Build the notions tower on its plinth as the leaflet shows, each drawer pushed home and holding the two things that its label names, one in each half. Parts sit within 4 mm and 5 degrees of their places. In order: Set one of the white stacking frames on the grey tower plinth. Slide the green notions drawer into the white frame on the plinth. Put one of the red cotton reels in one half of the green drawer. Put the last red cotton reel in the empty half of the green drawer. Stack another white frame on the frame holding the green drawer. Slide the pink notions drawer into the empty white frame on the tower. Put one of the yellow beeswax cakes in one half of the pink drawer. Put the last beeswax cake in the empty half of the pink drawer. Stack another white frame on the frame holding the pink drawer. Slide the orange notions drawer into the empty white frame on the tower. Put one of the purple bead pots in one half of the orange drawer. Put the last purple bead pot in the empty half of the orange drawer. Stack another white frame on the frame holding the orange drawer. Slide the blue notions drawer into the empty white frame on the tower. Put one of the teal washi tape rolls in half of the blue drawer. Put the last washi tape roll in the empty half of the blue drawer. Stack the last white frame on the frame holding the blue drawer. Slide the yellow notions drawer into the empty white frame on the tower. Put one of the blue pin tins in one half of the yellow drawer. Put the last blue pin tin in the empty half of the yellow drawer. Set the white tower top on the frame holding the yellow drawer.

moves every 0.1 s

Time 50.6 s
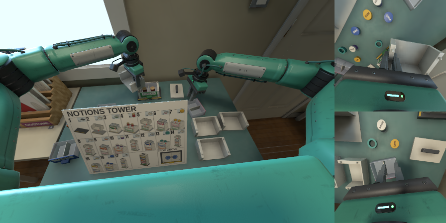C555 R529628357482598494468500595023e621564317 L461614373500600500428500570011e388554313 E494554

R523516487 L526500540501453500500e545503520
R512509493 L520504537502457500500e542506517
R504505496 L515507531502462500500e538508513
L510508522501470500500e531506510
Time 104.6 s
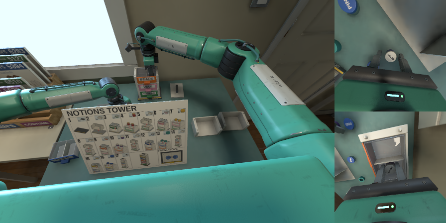C555 R474614386500600500488500599029e555560339 L444646334515598486430501428050e361570290 E494554

R501499499500500500510 L500499499501500500475
R501499499500500500505
hold
hold
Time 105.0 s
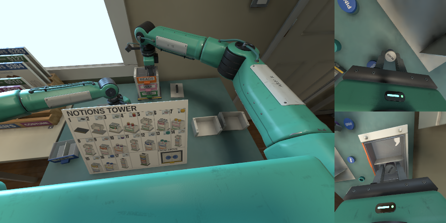C555 R474614386500600500488500599034e555560339 L444646334515598487430501428029e361570290 E494554

hold
hold
R501494499 L501497500
R502487499 L501493500
R503472498 L502485500
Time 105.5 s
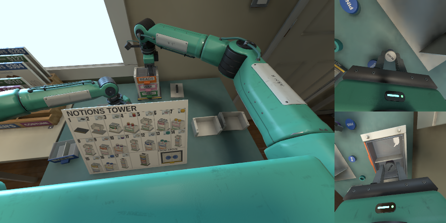C555 R475610386500600500488500599034e555558338 L444645335515598487430501428029e361570290 E494554

R507459496500499500496 L504477500500499500500
R517457491500497500500 L508469504500497500500
R530465485500494500500 L513463509500494500500
R545478480500490500500 L520461515500491501500e513482516
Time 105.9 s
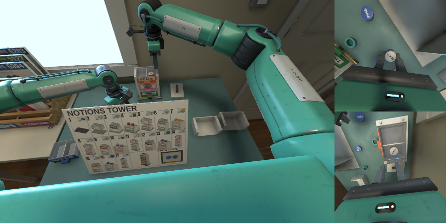C555 R484594382500600501481499598030e564550338 L449631338516598488435501424029e362565292 E494554

R554489476500485500500 L524463520500488501500
R559497473499481500500 L527464524500486500500
R559500472499478500500 L526465526500484500500
R558500472499475500500 L522466528500482500500
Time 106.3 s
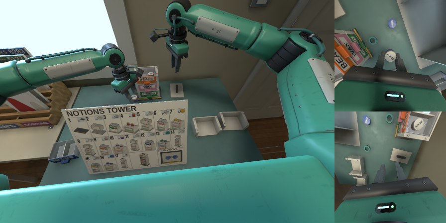C555 R509592371499600501453499588030e590551334 L459615349518598491454500411029e370558301 E494554

R558500472499474499500 L519466531501481500500
R559500472500473499500 L515466533501481500500e521483515
R559500472500473500500 L512467534501481500500e520482513
R559500472499473500500 L507471536501482500500e520485512
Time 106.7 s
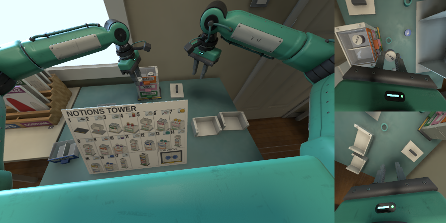C555 R535592359499600501422499562030e616553321 L465601364519598497482501402029e379551307 E494554

R558501473499473499500 L502477538501483500500e521489512
R557507473499474499500 L498486536500485500500e519493510
R557514473500476499500 L496494532500487500500
R556525474500479499500 L496500525501490500500
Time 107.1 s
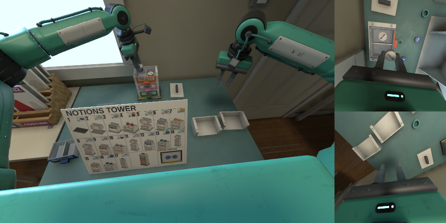C555 R560596348499600501404499529030e637556302 L464595380519598501504500400029e387546312 E494554

R554535474499481500500 L496503519501492500500
R551542475499484500500 L497504513501495500500
R548545477500487499500 L498503508501497500500
R545544478500490499500 L498502504
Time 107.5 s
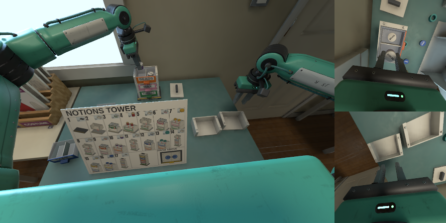C555 R580613339499600500400499508030e651560278 L463597385519598503511501401029e390547314 E494554

R541539480500492499500
R533530484500494499500
R523520489500496500500
R513511493500498500500
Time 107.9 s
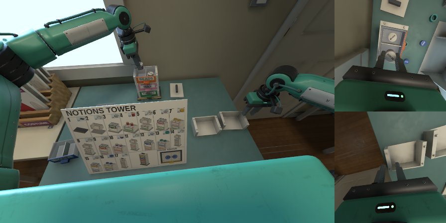C555 R595627332499600500400499498030e656560263 L463597386519598503511501401029e390548314 E494554

R505504496
R501500498
L499499499
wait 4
R497499500 L498499498
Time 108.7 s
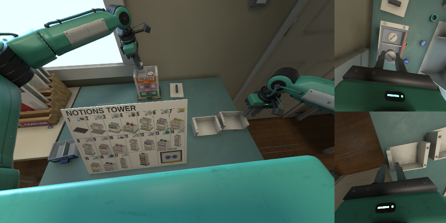C555 R597629331500600500400500498030e657560261 L463597386519598503511501401029e390548314 E494554

hold
L498499499
hold
hold
L500501499
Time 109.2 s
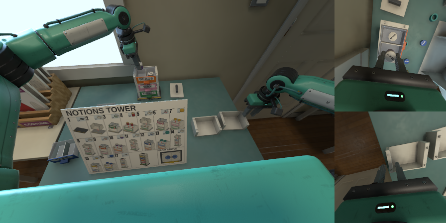C555 R596629332500600500400500498030e657560261 L463597386519598503511501401029e390548314 E494554

L500504499500499499500
L499509498
R499499499 L499512498500500499500
R500504499 L500515499
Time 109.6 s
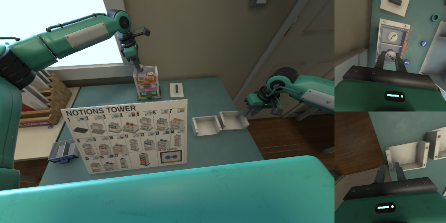C555 R596629332500600500400500498030e657560261 L463600386520598503512501401029e389550314 E494554

R500510499 L500517499
R500517500 L499519499
R500521500501500499500 L499517499
R500521499 L499513499
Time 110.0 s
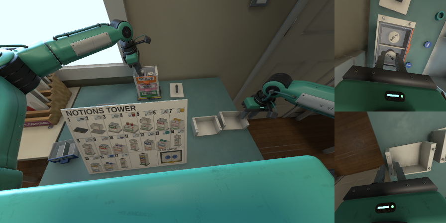C555 R597635332500600500400500498030e656561263 L463608386520598503512501401029e389554314 E494554

R500518499 L499509498e501503501
R500511499500500500500 L499506498e502501501
R499505499 L499504499
R499502499
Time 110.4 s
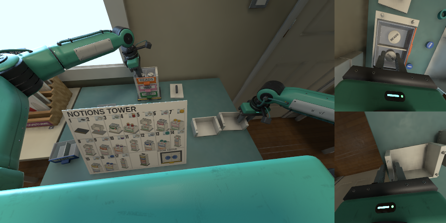C555 R597643332500600500400500497030e656562264 L463614386521598503512501401029e389557314 E494554

hold
hold
R499499499500500500477 L499500499500500500510
L499500499500500500505
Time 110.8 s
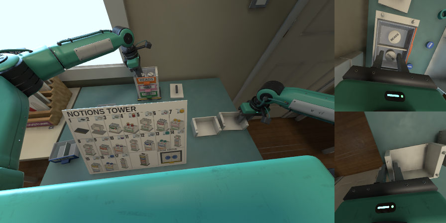C555 R597644332500600500400500497012e656562264 L463614386520598503512501401039e389557314 E494554

hold
R500498499
hold
hold
hold
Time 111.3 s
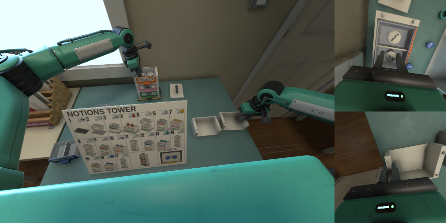C555 R597643332500600500400500498012e656562264 L463614386520598503512501401034e389557314 E494554

R499493499 L499492499
R498485499 L499484499
R493469500 L497469497
R485454503 L493457494500502500489
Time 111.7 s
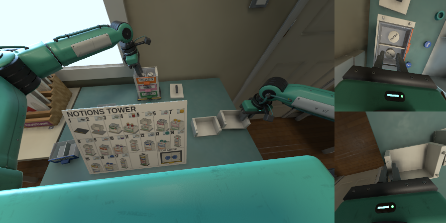C555 R597639332500600500400500498012e656561263 L463609386520598503512501401034e389554313 E494554

R471447507 L482457487500505500500e487478491
R458447509e489499538 L469467478500507501500
R450448512500499500500 L456480468500512502500
R447449514 L449490462499518502500
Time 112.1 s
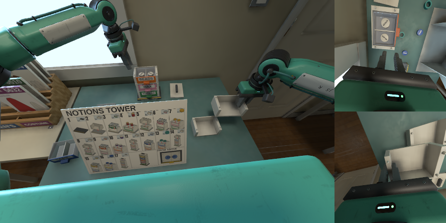C555 R582615336501600500400501497012e651559277 L453592379519598502503501400023e377545306 E494554

R446454514499499500500 L447498458499523503500
R445458516 L448500456500526503500
R443467518500498501500 L449500454501528504500e462501461
R441477520 L450500452501529504500
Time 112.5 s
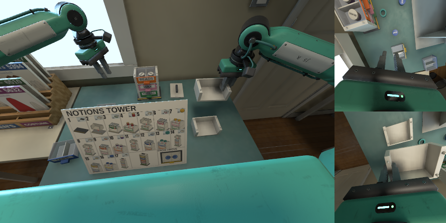C555 R559596343501600500400501496012e637556302 L430591360514599497468501405023e359546289 E494554

R441488523501498500500e453491549 L453500451501529504500
R442496525501498500500 L455502450501528503500
R444498527 L458510448501528503500
R445499529500498501500 L461520447502527503500
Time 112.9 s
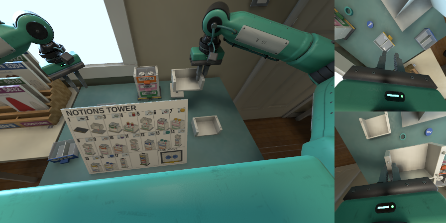C555 R533591353501600500400501493012e615553322 L410591339507600495431501428023e345549267 E494554

R446500532 L465532448502524502500e477514443
R448500534501499501500 L468542449502521502500e482513442
R449500536 L471547451502518502500e486513442
R450500537501499501500 L474547451501515501500
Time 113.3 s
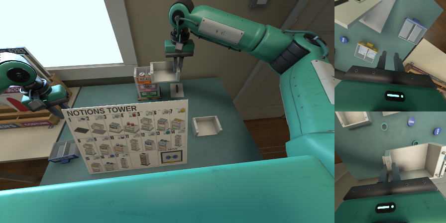C555 R508592368501600499400501491012e590552334 L395608317502600498410501456023e337556240 E494554

R452499539 L477545452501512501500
R454499539502499500500 L479541456501510501500
R460499536 L484531466501507500500
R466500531501499501500 L490521476500504500500
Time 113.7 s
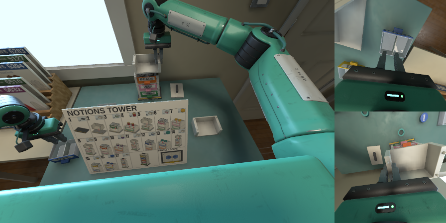C555 R484592386501600499401501489012e564550339 L385629296501600500403501474023e336558217 E494554

R476500524 L495511487500502501500
R486500516 L499503494
R495500509 L500499498500500500500
R499499504 L501499499
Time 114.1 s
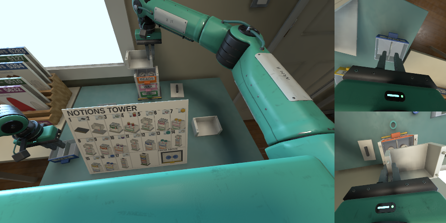C555 R476592393501600499401500489012e551549338 L383632293501600500403501476023e337558213 E494554

hold
hold
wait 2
R502499499
R503499499 L502498500
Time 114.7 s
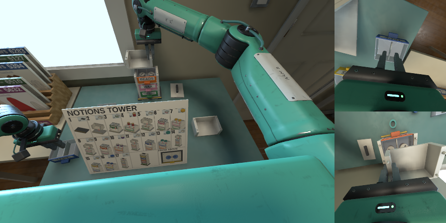C555 R476592394500600500401500489012e550549338 L383632293501600500403501476023e337558213 E494554

R504499499 L503498500
hold
L501499499
hold
hold
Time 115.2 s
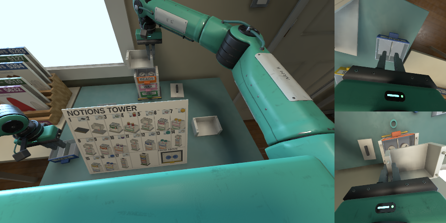C555 R476592394500600500401500489012e551549338 L383632293501600500403501476023e337558214 E494554

hold
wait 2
R503499497
R506500494
R509501491
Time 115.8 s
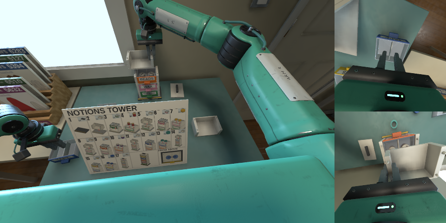C555 R477593393500600500401500489012e553549338 L383632293501600500403501476023e337558214 E494554

R512502489
R512505489
R510507490 L501500499
R507506493 L500504500500501500500
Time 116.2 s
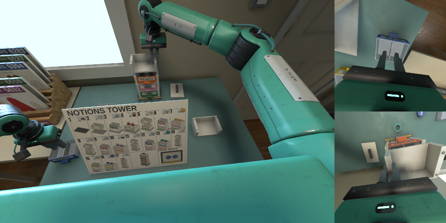C555 R482595389500600500401500489012e560551339 L383632293501600500403501476023e336558214 E494554

R505504495 L499510501
R503503497 L499517501501501500500
R502503498 L499522501
R501504499 L499522500
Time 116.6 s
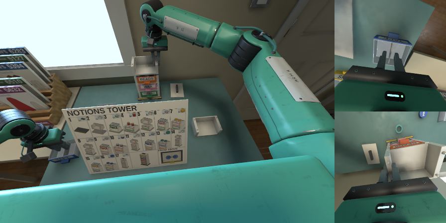C555 R483597387500600500401500489012e562552339 L382640294501600501403501477023e336558216 E494554

R501504499 L500518500
R501504499 L501511499
R501502499 L501505499
R501500499
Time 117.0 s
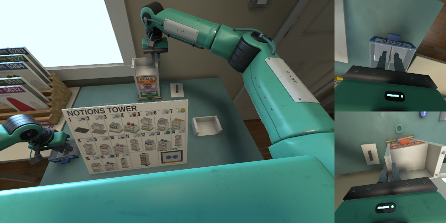C555 R483599388500600500401500489012e562553339 L382646294501600501403501477023e336559218 E494554

hold
hold
R501501499500500500514 L501499500500500500477
hold
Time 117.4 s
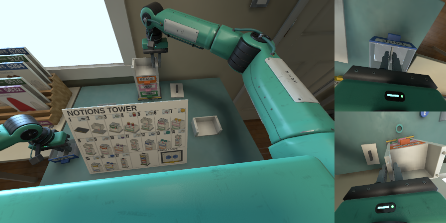C555 R483600388500600500401500489026e562553339 L382646294501600501403501477002e336559218 E494554

hold
hold
R501498499
hold
hold
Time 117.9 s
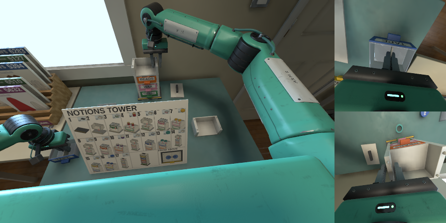C555 R483600388500600500401500489026e562553339 L382646294501600501403501477002e336559218 E494554

hold
R501493499 L501493500
R501485498 L503485502
R504473496500499500500 L507471511
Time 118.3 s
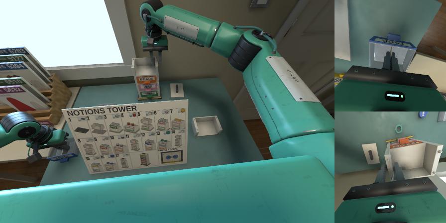C555 R483595387500600500401500489026e562552339 L383642295501600501403501477002e336559218 E494554

R510466494500497500530 L512458521
R523473487500493501500 L519451533
R535487478500488500500 L524450541500501500500
R543506470500483500500 L526451545
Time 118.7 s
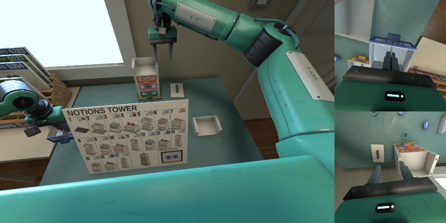C555 R492586382500600500402500478056e573547338 L390623308501600501403501478002e336559232 E494554

R545523462500479500500 L526452545500501500500
R540537457499478500500 L527453544500502500500
R531545454499479499500 L528453544501502500500e516477555
R522549452499482499500 L529454543501502500500e519472553
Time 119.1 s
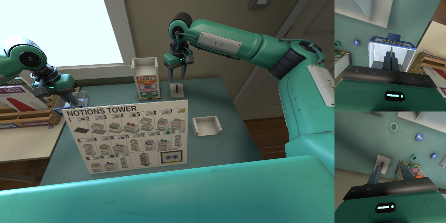C555 R509603362500600501416501446056e595557332 L403600330501600501402501480002e341554256 E494554

R516550450499484500500 L530454543501502500500e524476553
R511552452499486500500 L533461544500502500500
R507552457500489500500 L537467546500502500500
R504549467500493500500 L540479547501502500500
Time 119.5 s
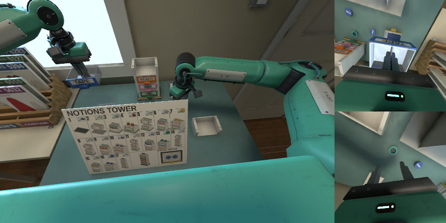C555 R513626342500600501428501431056e605569327 L418584351501600500401501484002e353545280 E494554

R503543477499496500500 L541489545501502500500
R502533487499498500500 L543496543501502500500
R501523494500499500500 L544499542501502500500e545495542
R500513498 L546500541501502500500e549496540
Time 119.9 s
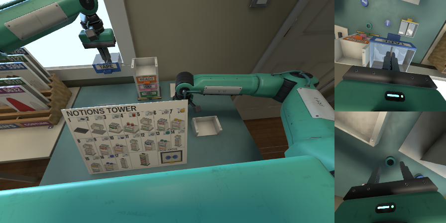C555 R514640338500600500430500429056e606576325 L437582370501600500401501486002e371541300 E494554

R500505499 L547500540501502500500e552497537
L547501538e554499533
L546501536501501500500e556500529
R500499499 L542501532e555499524
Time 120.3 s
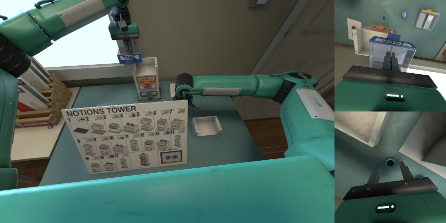C555 R514640338500600500430500429056e606577325 L458582387501600500401501488002e394540314 E494554

L536500527
L527499520
L518500513
L508500507
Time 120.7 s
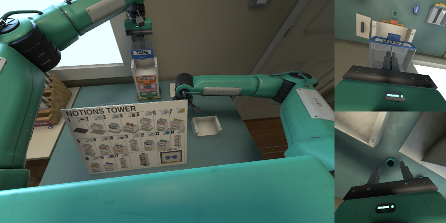C555 R514640337500600500430500429056e605577325 L468582395501600500401501488002e412539320 E494554

L503500502
L500500500
hold
hold
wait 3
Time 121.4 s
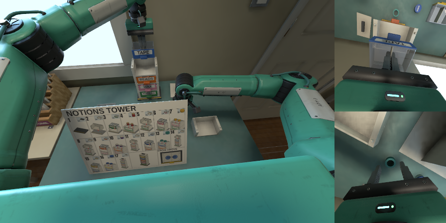C555 R514640337500600500430500429056e606577325 L469582396501600501401501488002e413540321 E494554

R498499499 L498499498
hold
L498499498
hold
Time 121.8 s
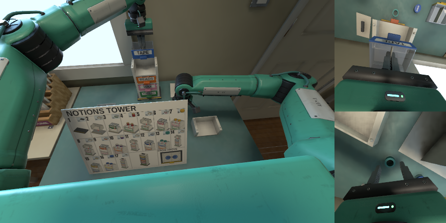C555 R513640337500600500430500429056e605577325 L469582396501600501401501488002e413540321 E494554

hold
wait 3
L500499495
L501500491
R499499499 L501501486500500499500
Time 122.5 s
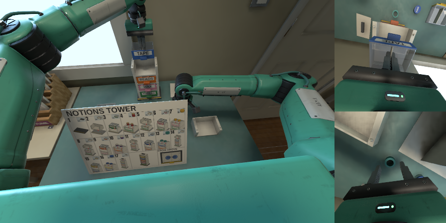C555 R513640337500600500430500429056e605577325 L469583394501600501401501488002e411540320 E494554

L501503483500501498500
L502505482500501497500
L502506484500500496500
L501506488500500496500
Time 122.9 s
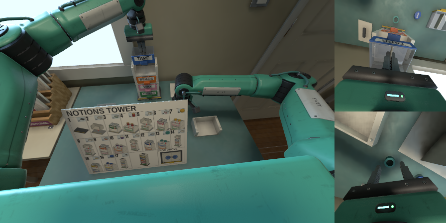C555 R513640338500600500430500429056e605577325 L470585387505600501401505489002e404542319 E494554

L500506492500500497500
L500506496
L499504498
L498502499
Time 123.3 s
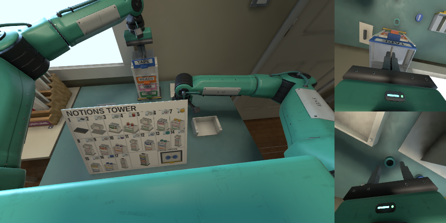C555 R513640338500600500430500429056e605577325 L470588386508600501401508489002e401545318 E494554

L497501499
L498501498500500502500e504496501
L499501498499500504500
L501502499499500505500
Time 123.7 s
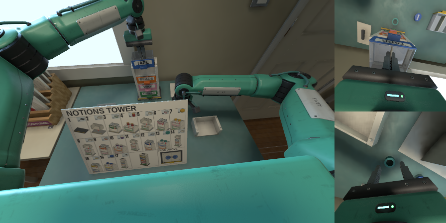C555 R513640338500600500430500429056e605577325 L469589386506600501401506489002e402543318 E494554

L501503499500500504500
L500501499
hold
hold
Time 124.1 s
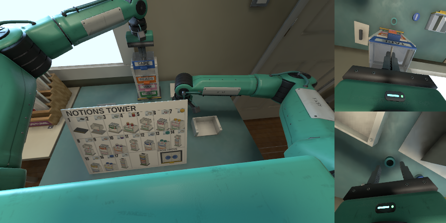C555 R513640338500600500430500429056e605577325 L470590386501600500401501489002e404543318 E494554

L500503499
R500500499 L500508499
R500502499 L500513499
R500505499 L499515499
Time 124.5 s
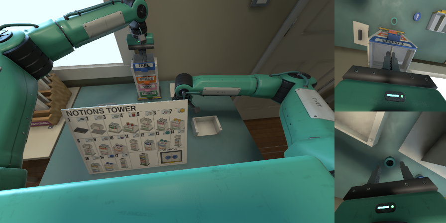C555 R513641338500600500430500429056e605577325 L470594386501600500401501489002e403545319 E494554

R500509499 L499513500
R500512499 L499510500
R500512500 L499507500
R500510500 L499504500
